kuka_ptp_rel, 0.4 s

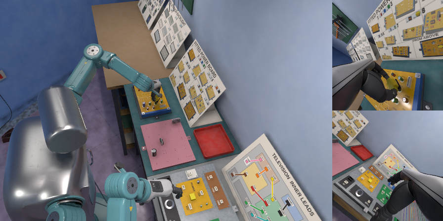R joints 137 65 -73 130 98 -101 65, 404 -252 1120, 0 0 -100, 100 0 0, 96, tips 15 -12 123, 21 106 124, 4 106 125. L joints 133 56 -117 113 67 -92 107, 547 350 950, 2 2 -100, -61 -79 -3, 18, tips 15 -24 124, 15 -70 125, 6 -44 63. Torso joints 196. Base. Camera 317 -536 1916, 20 61 -76, 96 -28 3

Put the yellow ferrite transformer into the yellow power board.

R: PTP_REL {A1 0.12, A2 -0.13, A3 0.06, A4 -0.13, A5 0.08, A6 -0.11, A7 0.01}
L: PTP_REL {A1 -3.07, A2 -4.54, A3 -0.64, A4 -12.43, A5 7.65, A6 -11.08, A7 19.12}
L: GRIP(3.0)
SET_torso({t1 -0.8})
